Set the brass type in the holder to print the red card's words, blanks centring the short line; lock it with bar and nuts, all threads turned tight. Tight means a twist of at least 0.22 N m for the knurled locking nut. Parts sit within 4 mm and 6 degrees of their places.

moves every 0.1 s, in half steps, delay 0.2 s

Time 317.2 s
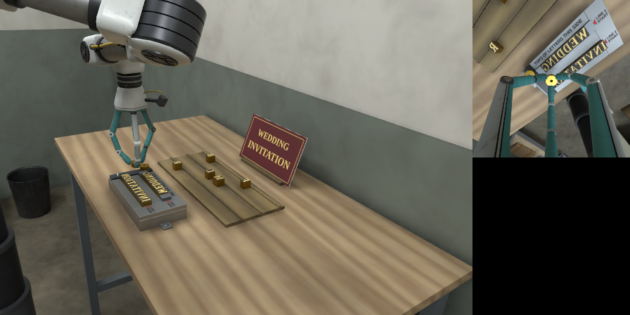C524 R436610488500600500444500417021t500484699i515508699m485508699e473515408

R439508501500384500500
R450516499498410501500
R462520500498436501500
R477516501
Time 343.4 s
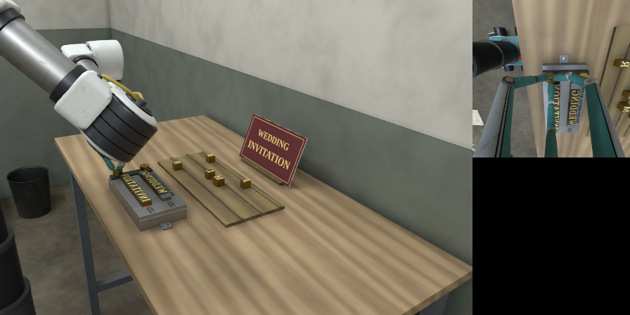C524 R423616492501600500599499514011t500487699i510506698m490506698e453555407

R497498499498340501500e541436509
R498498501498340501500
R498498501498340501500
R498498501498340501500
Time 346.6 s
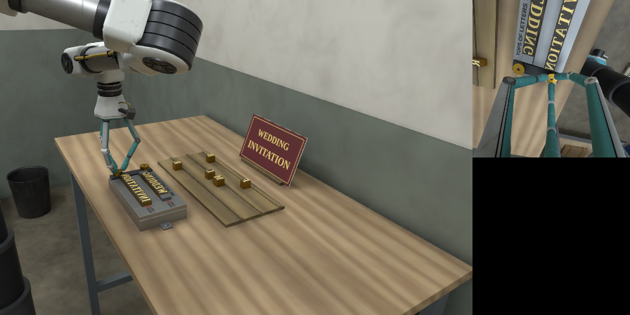C524 R423616492500600501403500476014t500486700i513506699m491506698e471522417

R499514498500660500500m493504504
R499514498500660500500i497502501m492505504
R499514498500660500500i497504500
R499514498499660498500m491506504e468562475
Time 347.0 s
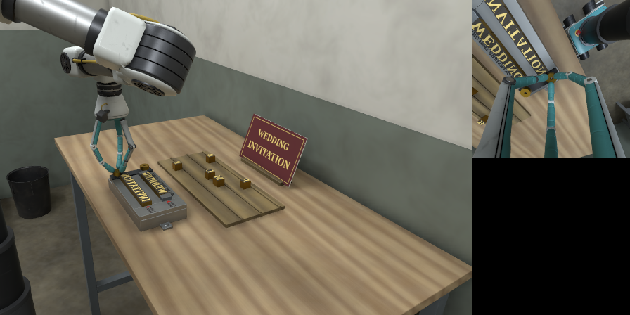C524 R423616492500600501418500557013t500486700i513505700m491505699e468531413

R499514498499660498500i497505500m491507504
R499514498498660501500
R499514498500660500500m490508504
R499514498500660500500
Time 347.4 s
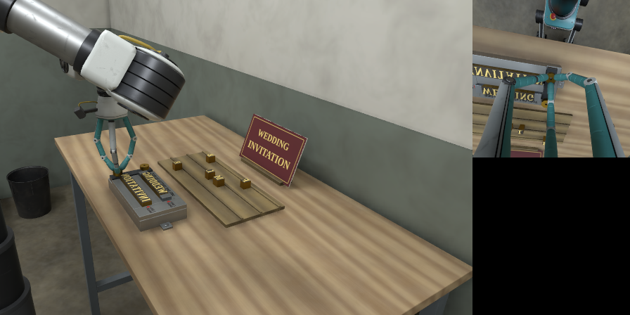C524 R423616492501600501489499599013t500486700i511507700m490504699e463540410

R496512498500660500500i502498500m489509505e454562477
R496512498501660502500m488509505e453560478
R497512499501658502500
R498514497501658502500
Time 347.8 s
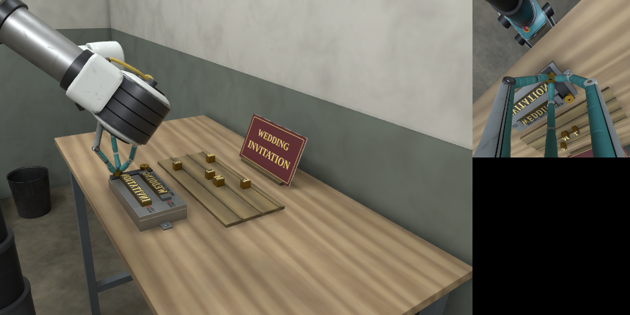C524 R423616492501600500568499573013t500486699i510509700m490506699e457550408

R498514494500652500500m488504505
R497514492498612501500m487502505
R496514493498566501500
R496514493
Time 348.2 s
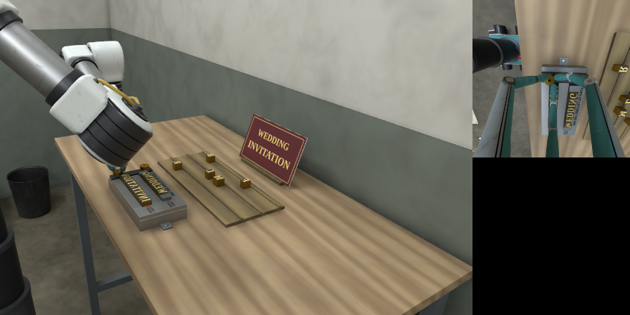C524 R424616493501600501600499498016t500486700i512507700m491512699e449560406

Rm485499505
Rm484498505
Rm484497505
R494510494t500494500i505502500m478499505e505494490
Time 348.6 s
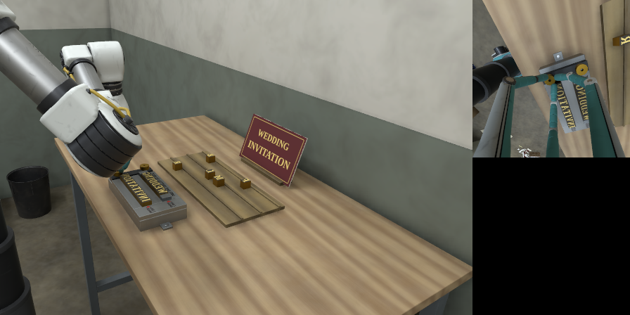C524 R424616492501600500596499471016t500486700i512507700m491513699e446563406

R493502493t500491500i507503500m474500505e514486491
R493498493498478501500m472500504e535464495
R493498493498434501500t500498500m471499504e547448496
R498494497500392500500m503500498e558436501
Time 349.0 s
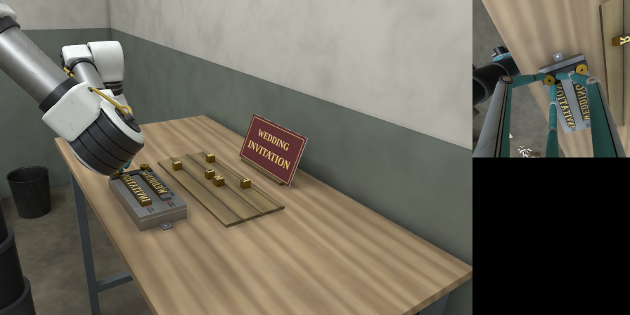C524 R424616492501600500596499471029t500479700i517510700m481511701e446562406

R497496499498366501500m515500497
R498496501498356501500m516500497
R498496501498352501500m509499498
R497498499498350501500
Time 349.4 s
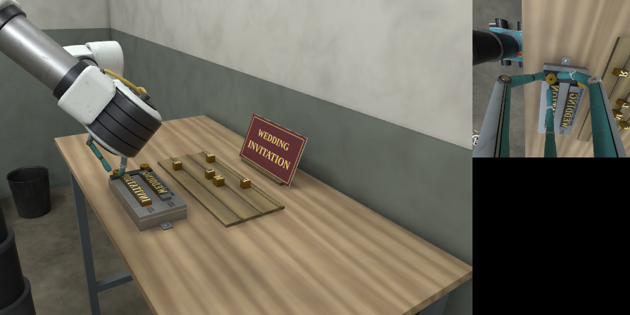C524 R423616491501600500597499526034t500478700i519510700m476511701e454554407

R497498499498350501500e541438509
R497500499498350501500
R498498501498350501500
R498502501498374501500e519466504
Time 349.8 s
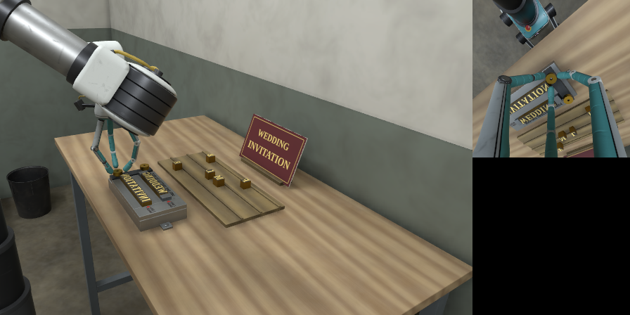C524 R423616491501600500547500588030t500478700i519510700m481511699e460545409

R498506501500418500500
R497512499
R497516499
R497514499
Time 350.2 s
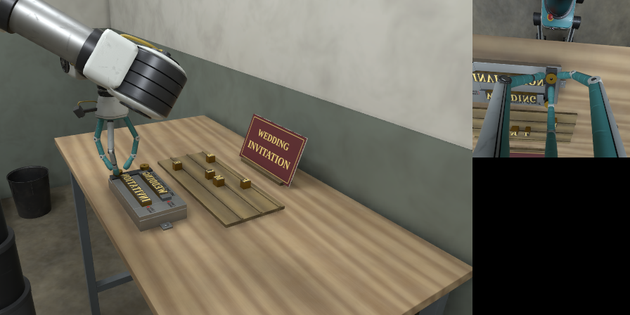C524 R423617491501600500485500599030t500478700i519510700m481511699e464539411

R498510501
hold
hold
hold
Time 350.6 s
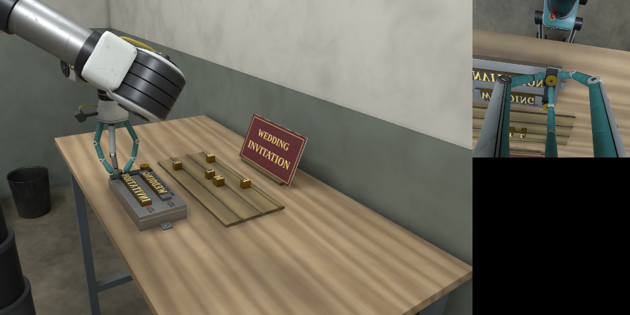C524 R424619491501600500482500598030t500478700i519510700m481511699e464540410

R496498500500512500500
R496498500498522501500t500503500i497499500m502499500
R496498500498522501500t500505500i495497500m504498500
Rt500505500m504498500
R497498499500506500500t500501500i499499500m501500500
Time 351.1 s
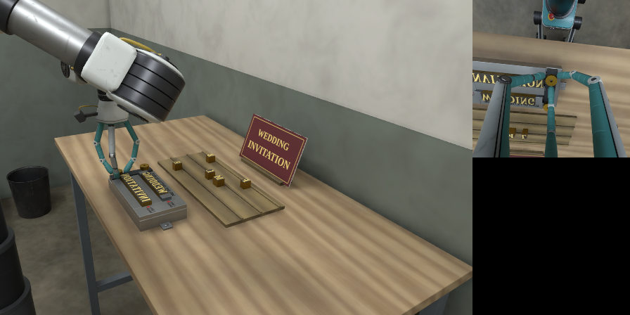C524 R423619491500600500487500599029t500479700i518510700m482510699e464540410

Rt500508497i489494496m509495497
Rt500515494i481489492m517490493
Rt500516494i479488491m519489492
Rt500514496i481488492m518490493
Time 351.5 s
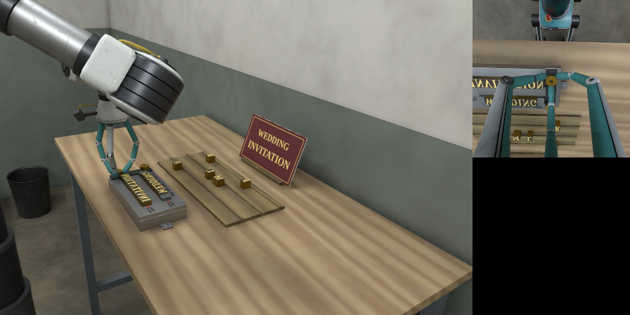C524 R423619491500600499493501600023t500483700i516509700m485509699e463541410

R498496501500502500500t500514495i479487491m519489492
R498496501500508500500m520489492
R498496501500516500500
R498496501500522500500
R497496502500524500500
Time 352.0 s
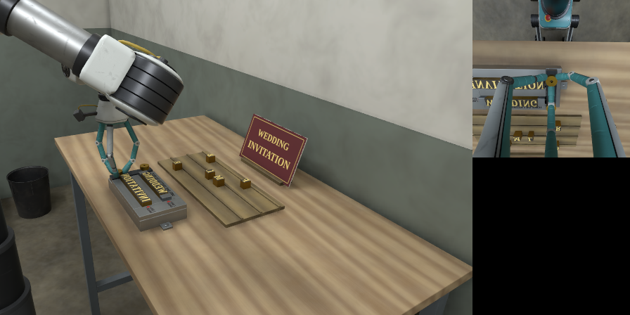C524 R423619491500600500495500600020t500484698i514509699m486508699e463541410

R497496502500524500500
R497496502500524500500
R497496502500520500500t500515495i477490491m517487492
R496496500499516498500t500517494i473489489m519485491
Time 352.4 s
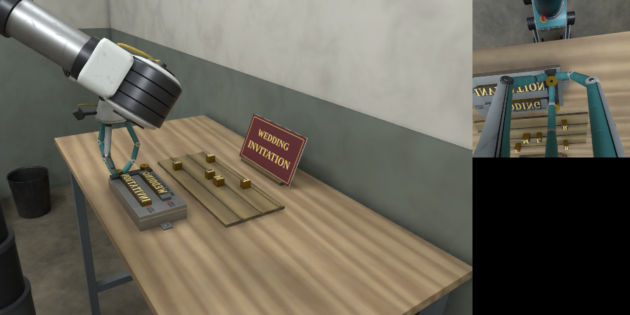C524 R423619491499600500508500600020t500484698i516507699m487509699e462542409

R496496500499514498500t500520493i470488487m522483489
R496496500502512499500t500522491i467487485m524481487
R497496502502512499500t500522492m524480487
R497496502502510499500t500521492
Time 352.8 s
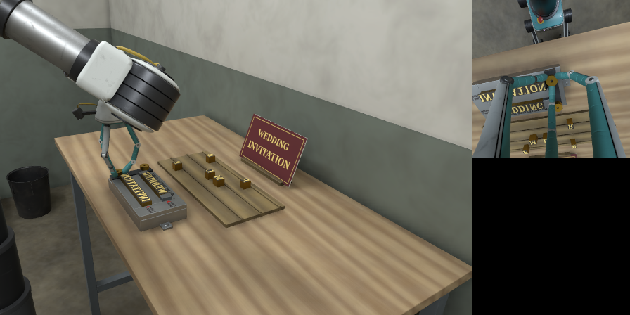C524 R423619491500600499517501598019t500484698i516506699m488510699e462544409

R497496502500510500500t500522492i466487485m525479487
R497496502500512500500
R497496502500512500500
R497496502500512500500
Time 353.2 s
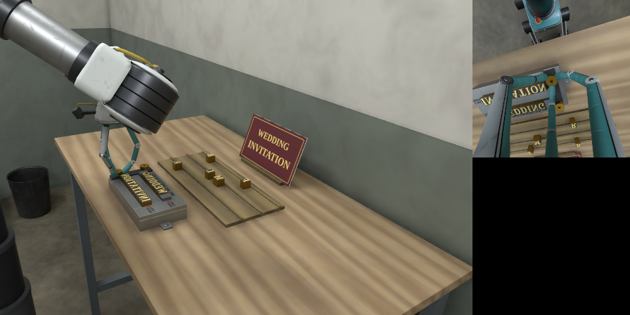C524 R423619491500600500523500597019t500485698i515507699m487509698e461544409

R497496502500512500500i465488485m524478487
R497496502500510500500
R497496502500512500500
R498496501499510498500i466489485
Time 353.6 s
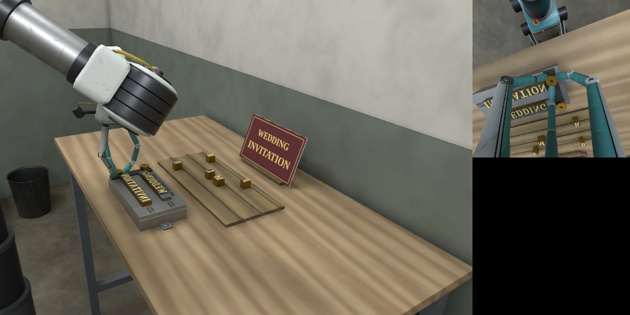C524 R423619491500600500529500596019t500485698i515507699m487509699e461545408

R498496501499510498500
hold
R497496502500506500500
hold
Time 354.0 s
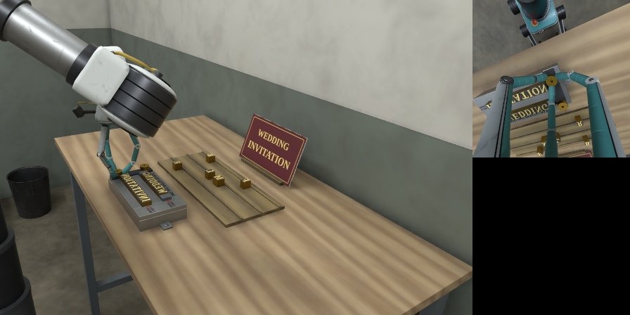C524 R423619491500600500533500594019t500485698i515507699m487509699e460546408

R498496501500504500500
R498496501500504500500t501521492i466490485m524477487
R498496501500506500500
hold
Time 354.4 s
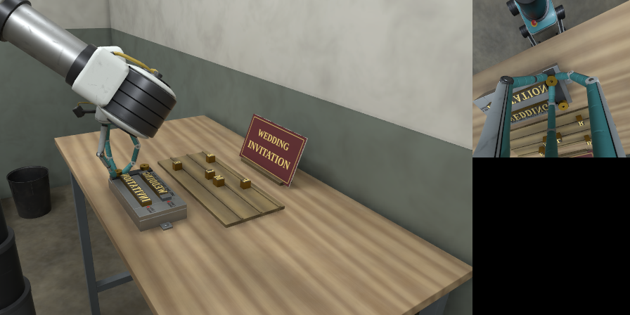C524 R423619491500600500535500594019t500485698i515507699m487509699e460546408

Rt501522492i465490484m524477486
R497496502500504500500t501522492i464490484m525477486
R497496502500506500500t501522492
Rt501522492
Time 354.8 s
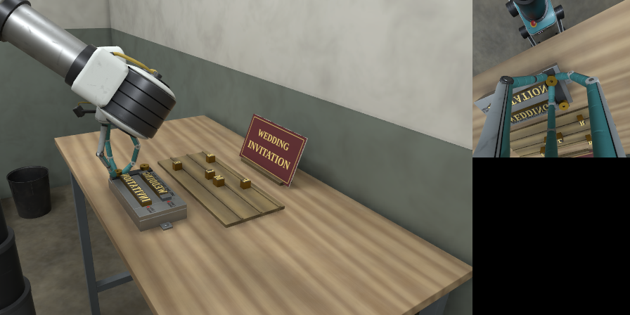C524 R423619491500600500537500593019t500484698i514507699m487508698e460546408

Rt501522492
R498496501499504498500
R498496501499506498500
hold
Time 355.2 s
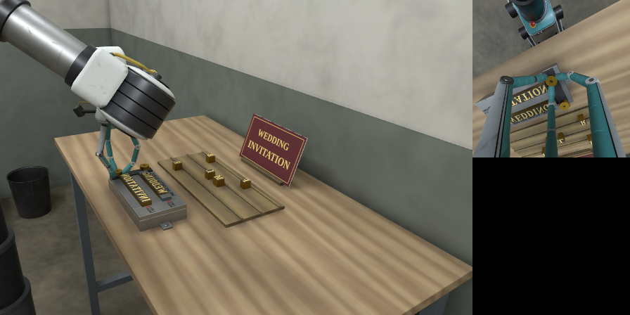C524 R423619491499600500539500592019t500484698i514508699m487508699e460546408

R498496501500506500500
hold
Rt501522492m524476486
R498496501500504500500
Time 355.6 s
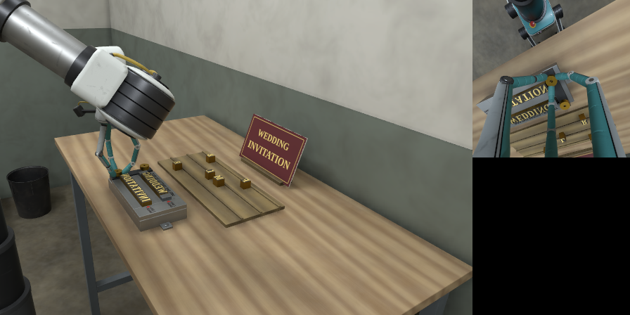C524 R423619491500600499541501591019t500484698i514507699m487508699e460547408

R498496501500506500500
hold
R498496501500506500500
hold
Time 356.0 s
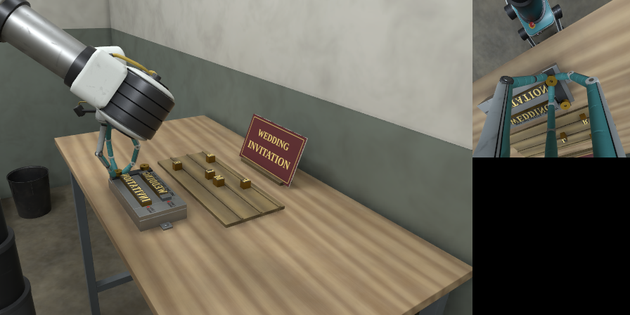C524 R423619491500600500543501591019t500484698i514508699m486508698e459547408

R498496501500506500500
hold
hold
R497496499501504497500
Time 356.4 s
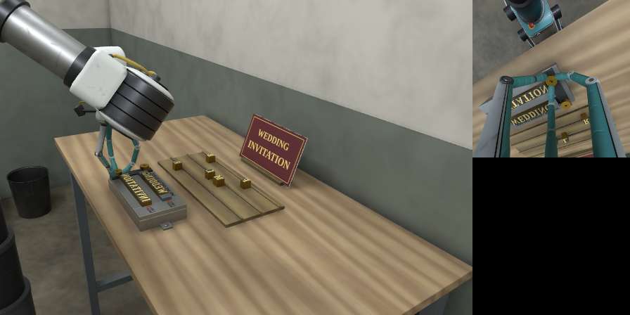C524 R423619491499600500544501590019t500484698i514507699m487508698e459547408

R496496500501506497500
hold
R498496501500504500500
R498496501
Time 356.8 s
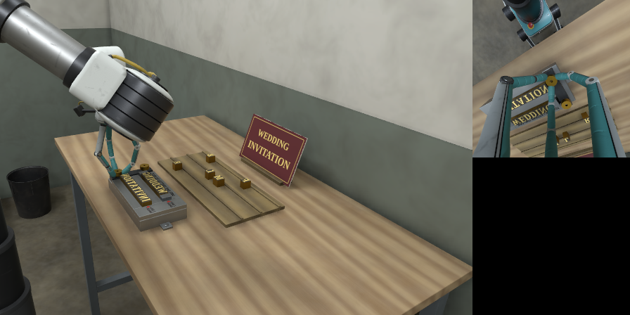C524 R423619491500600500546500589019t500484698i514508699m486508699e459547408

hold
Rt501522492i464491484m524475486
hold
hold
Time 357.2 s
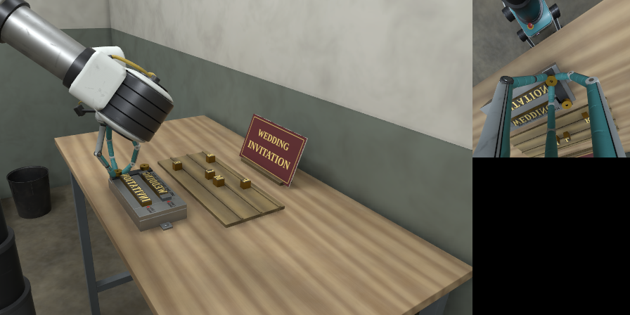C524 R423619491500600500547500588019t500484698i514508699m486508699e459548408

R498496501500492500500t500511497i481495494m513487494
R498496501500484500500t500501500i500499500m501500500
R498496501500478500500t500499500i501500500m499501500e510482501
R496496500500480500500t500499500i501501500m499501500
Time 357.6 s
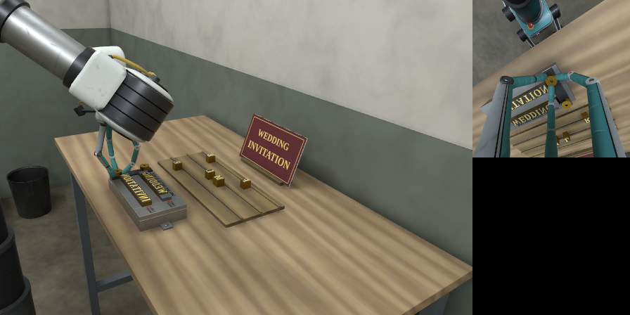C524 R423619491500600500545500589020t500484699i514508699m486508699e459547408

R496494500500484500500t500499499i501501499m498501499
R496492500500488500500
R497484499m499500500
R497480499
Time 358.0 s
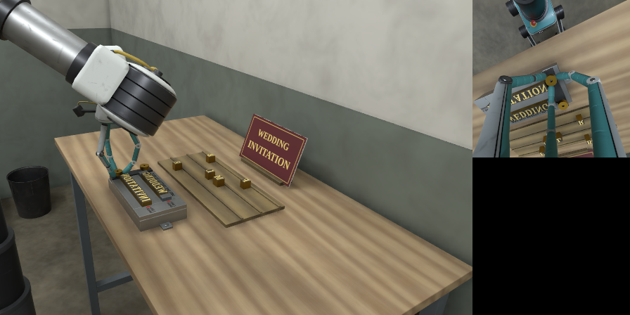C524 R423619491500600500535500594025t500481699i517509699m484510699e460545408

R498482501
Rt500499501i501501501m499501501
Rt500498501
hold
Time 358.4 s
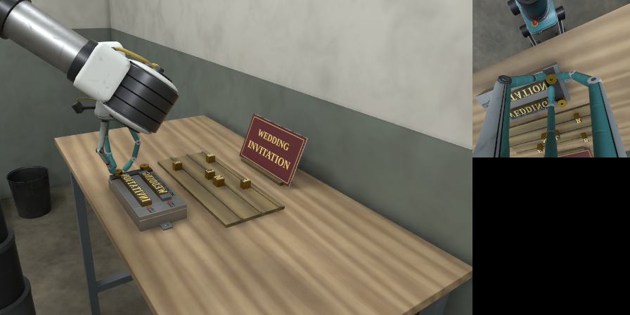C524 R423616491500600500533500594026t500481698i517509699m483510699e461544408

Rm499500500
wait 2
R497498499
R497498499499484498500
R497498499499458498500
R497498502500432500500
R497498502500416500500
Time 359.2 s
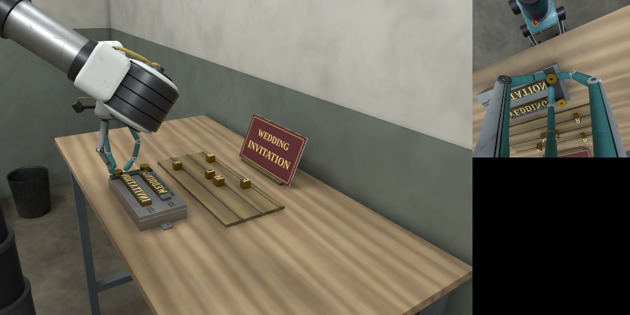C524 R423616491500600500530500596029t500479699i518510700m482510700e461544408

R498500501500424500500
R497506499500448500500
R497512499
R497516499
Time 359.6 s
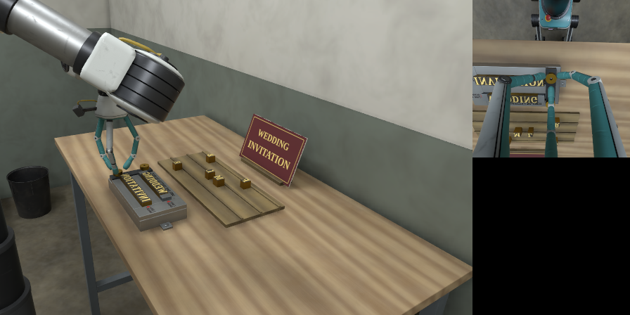C524 R423616491500600500489500599029t500479699i518510700m482510700e463540410

R498514501
hold
hold
R496500500
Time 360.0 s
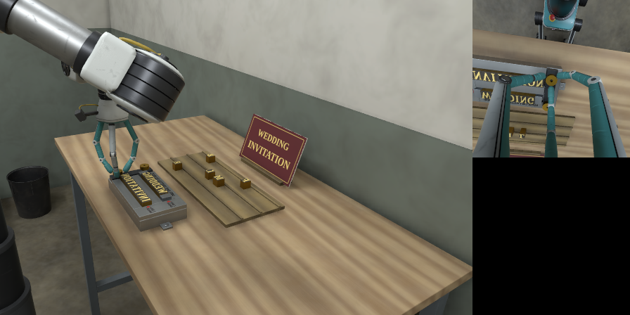C524 R423619491500600500482500598029t500479699i518510700m482510700e464540410

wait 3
R498498501500504500500
R498498501500508500500t500502501i497499500m503499500
Rt500504501i495497500m505498500
Rt500505500
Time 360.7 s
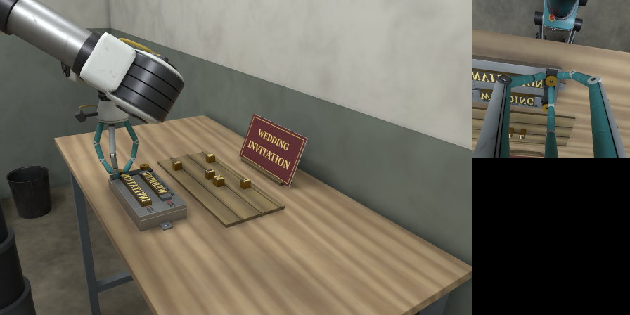C524 R423619491500600500482500598029t500479699i518510700m482510700e463540410

Rt500506498i493496498m507496498
Rt500514494i481489492m517490493
Rt500519492i475485488m524486489
Rt500514495i481489492m517490493
Ri481489492m518489493
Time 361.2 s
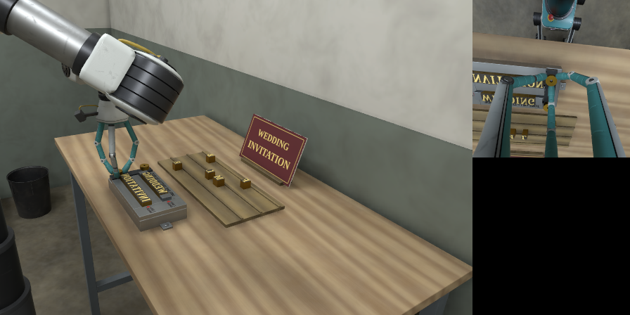C524 R423619491500600500485500599020t500484699i514508699m486508699e463541410

R498496501499502498500t500515495i479487491m520488492
R498496501499508498500t500516495i478487491m521488491
R498496501499516498500
R498498501500522500500m520488491
R498498501500524500500
R498498501500526500500
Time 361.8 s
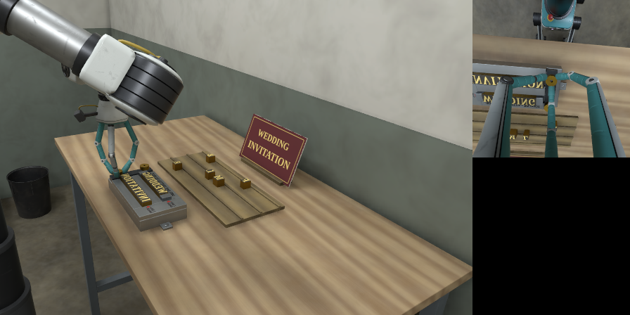C524 R423619491500600500489500599020t500484698i514508699m487509699e463541410

R497496499500524500500t500515495i477489491m518487492e500502493
R497496499502520499500t500517494i473489489m520485491
R497496499502516499500t500520493i470488487m523482489
R496496500500514500500t500523492i466486485m525480487
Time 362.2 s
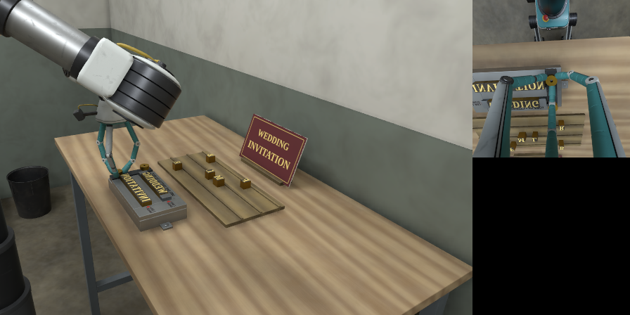C524 R424619491500600500502500600020t500484699i516506699m488510698e462543409

R497496502499512498500t500522492i466487485m524479487
R497498502499510498500i466488485
R497496502500510500500i466489485m523478487
R496496500500508500500
